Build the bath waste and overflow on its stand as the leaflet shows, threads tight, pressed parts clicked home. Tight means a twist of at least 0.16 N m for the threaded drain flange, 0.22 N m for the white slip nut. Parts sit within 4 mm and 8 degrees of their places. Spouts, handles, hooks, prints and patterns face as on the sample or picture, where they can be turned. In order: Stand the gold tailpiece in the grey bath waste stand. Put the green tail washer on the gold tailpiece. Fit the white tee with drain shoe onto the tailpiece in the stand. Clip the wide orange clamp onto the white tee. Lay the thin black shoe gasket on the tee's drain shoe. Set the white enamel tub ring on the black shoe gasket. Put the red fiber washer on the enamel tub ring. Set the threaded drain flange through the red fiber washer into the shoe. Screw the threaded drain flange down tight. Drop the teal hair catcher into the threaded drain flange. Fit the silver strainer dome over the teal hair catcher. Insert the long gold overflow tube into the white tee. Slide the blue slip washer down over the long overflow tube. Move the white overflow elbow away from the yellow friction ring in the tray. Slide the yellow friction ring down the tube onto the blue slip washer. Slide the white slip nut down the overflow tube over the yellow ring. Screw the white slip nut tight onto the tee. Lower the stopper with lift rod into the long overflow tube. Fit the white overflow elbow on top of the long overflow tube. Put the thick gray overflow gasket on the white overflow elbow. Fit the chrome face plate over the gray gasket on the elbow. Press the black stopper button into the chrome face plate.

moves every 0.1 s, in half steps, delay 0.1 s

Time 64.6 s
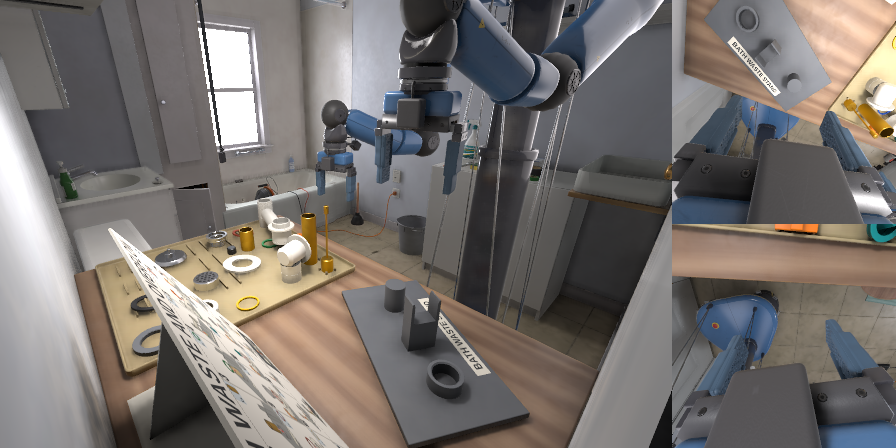C524 R500576474500600500418500557094e571540505 L530536365500600500418500557094e596500404

hold
R494500505500502500500 L503500502496500505500
R482500514499504502500 L508504503492502514476
R468498527498508503500 L523510509486504522500
R456498537498512506500 L542514518481506526500
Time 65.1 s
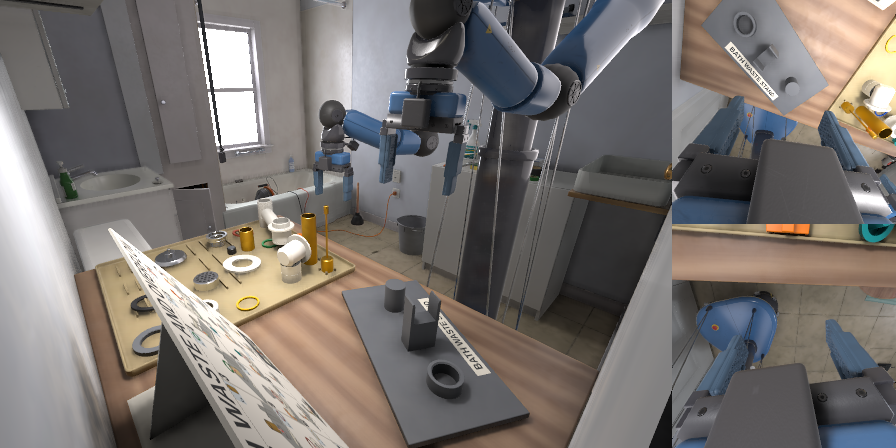C524 R497576476499600499419500559094e570540504 L531537365492600496419496558083e598504406

R446498545497518508460 L557518527481508526500
R433498555495530511460 L577526536486512517500
R421498561495538514460 L592534544490518507500
R417500564492540514500 L596538547490522503500
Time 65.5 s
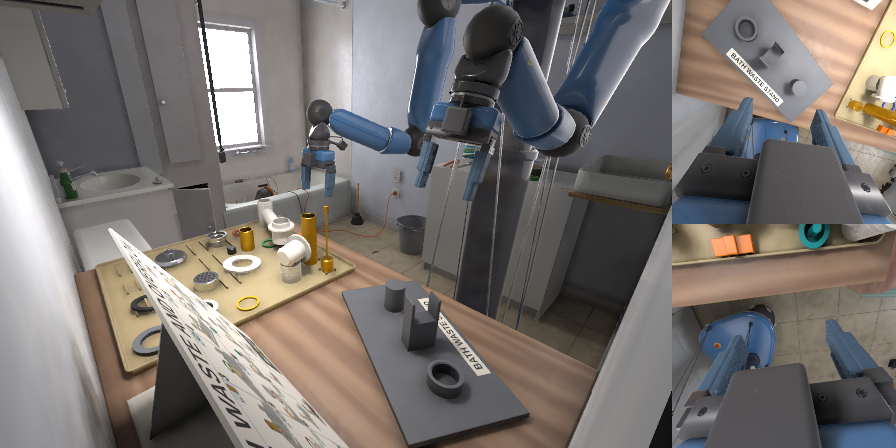C524 R484576487492600497432497573094e565540504 L546542372476596485425492566070e616523416

R418500562492536514461 L596540547490524497500
R426498558495528511500 L598542546491526496500
R439498550494520508500 L598544546492528494500
R457498536496514505500 L598546546493528490500
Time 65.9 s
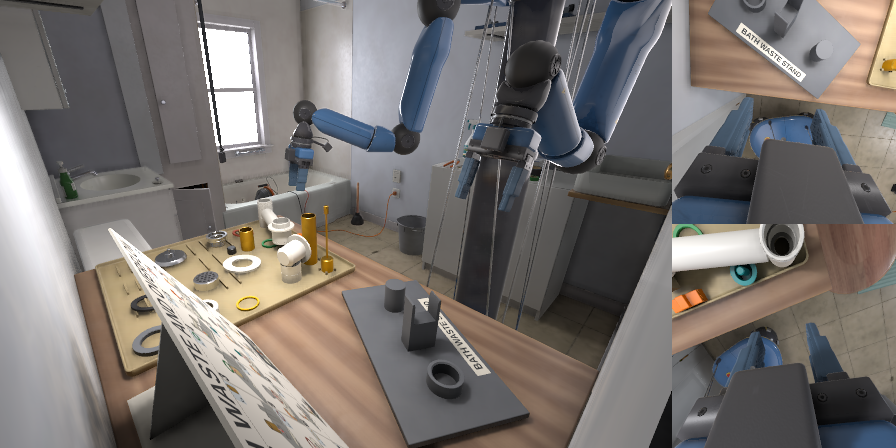C524 R466576500483598494452497588051e555538505 L567551382473595482439497579070e637536429

R473500520498508503500 L598546546495528486500
R489500509 L598548546498526486500
R498498503 L596552545499524487500
L593556545499522487500
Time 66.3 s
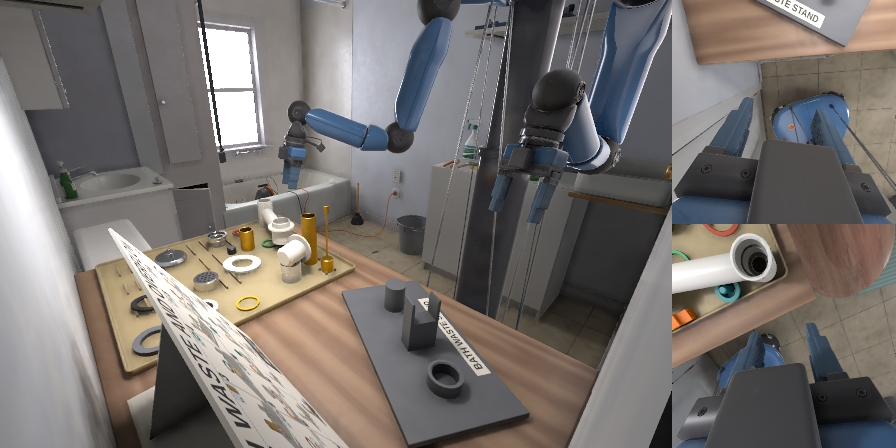C524 R461576505481598493457498590051e551537506 L589561393478596484457505590070e658540442

L590558546502520487500
R500500500 L584556541504516488500
L571552534505512489500
L551540525507508487500
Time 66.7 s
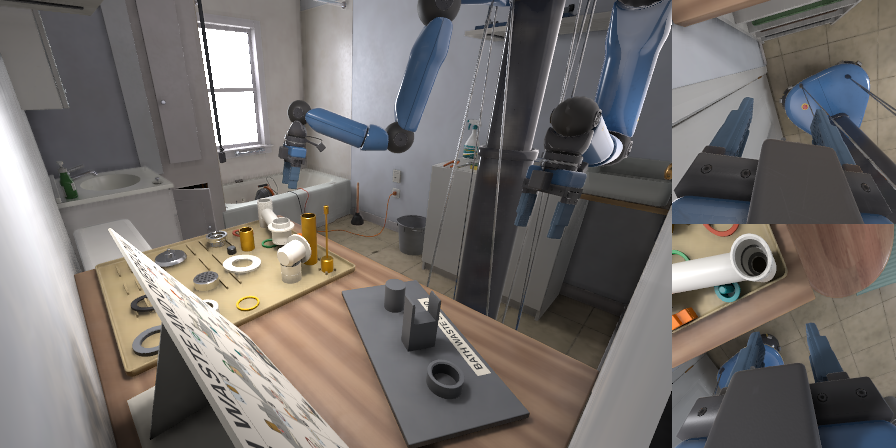C524 R461576505480598493457498590051e551537506 L609574402485598488471507595070e676538456

L533526516507504487500
L514512508
hold
hold
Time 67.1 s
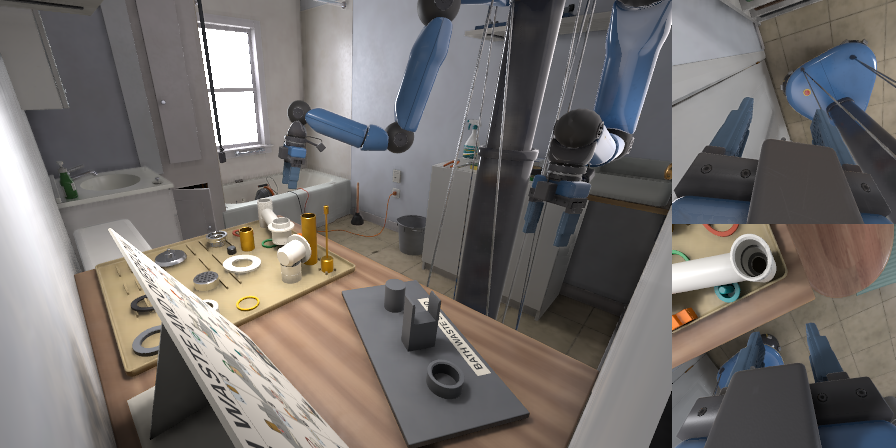C524 R461576505480598493457498590051e551537506 L615579405491599492474505596070e680536460

hold
B501500502
B505499513
B512498529
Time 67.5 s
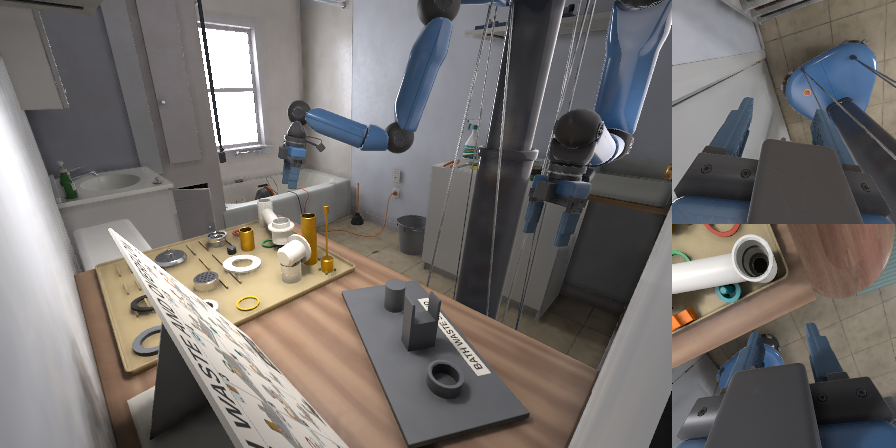C524 R461576504480598493456498590051e550537506 L615579405491599492473505596070e680536460

B518497545
B523496556
B525496561
L500502497 B524497559
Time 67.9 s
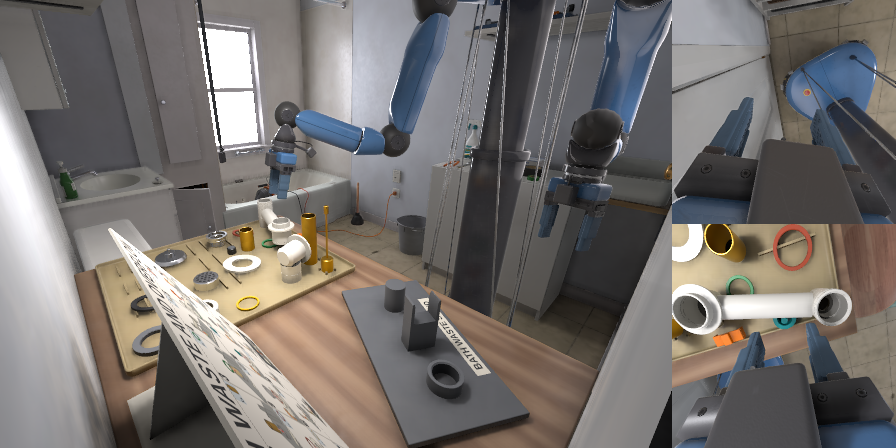C524 R455576473482598490443498582051e544537491 L622579398492599491459505591070e679536462

B520497551
B514498537
B507499520
hold
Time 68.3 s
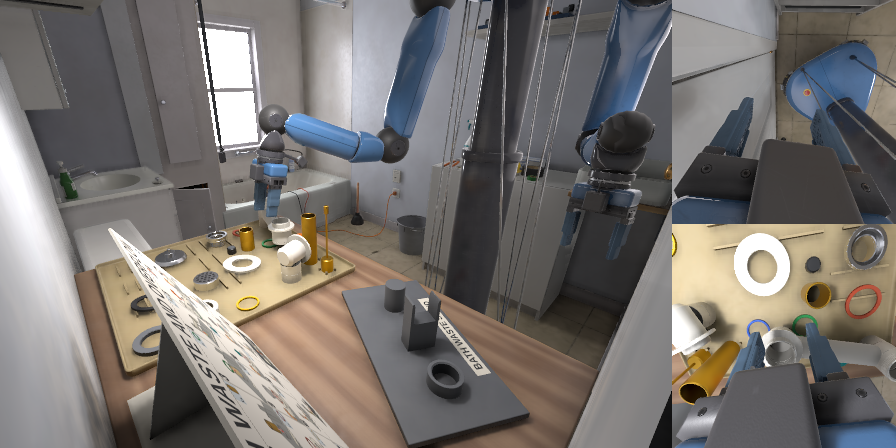C524 R454576441483598488432497574051e539537470 L629579391494599490447505585070e676536463

hold
R500500503500500500500
hold
hold
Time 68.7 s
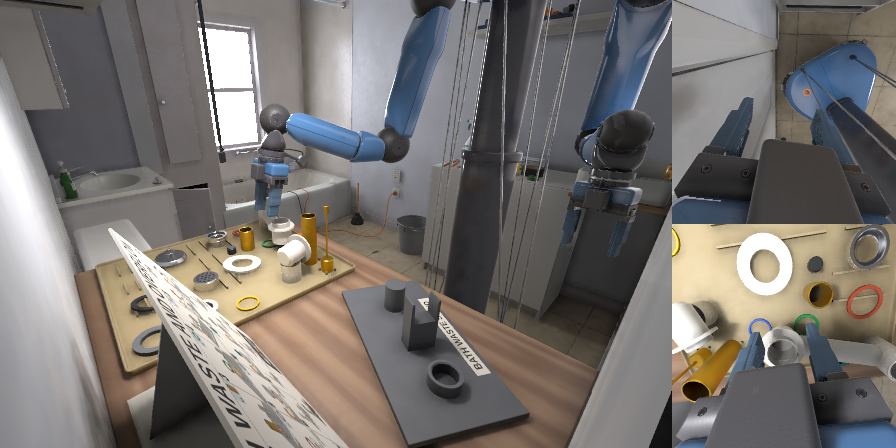C524 R454576443483598488432497573051e539537469 L630579392494599490447505585070e676536463

hold
hold
hold
R500498503
